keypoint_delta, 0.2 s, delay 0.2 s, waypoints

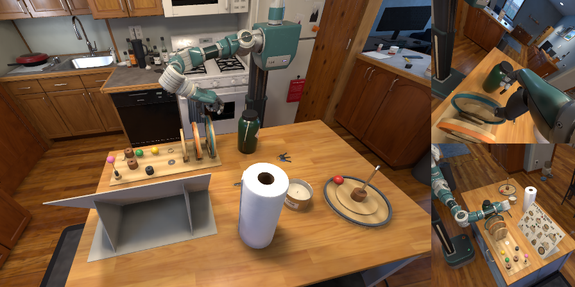R -37 429 726, 14 98 12, 96 -16 21, 53, tips 15 13 124, 24 80 125, 7 80 125, -10 40 66, -21 39 59. Base. Camera 667, -2 64 77, 100 4 0

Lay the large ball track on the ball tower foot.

R498510501510499502491502497t500505500i500495500m500495500r500500501l500500500 B500501500
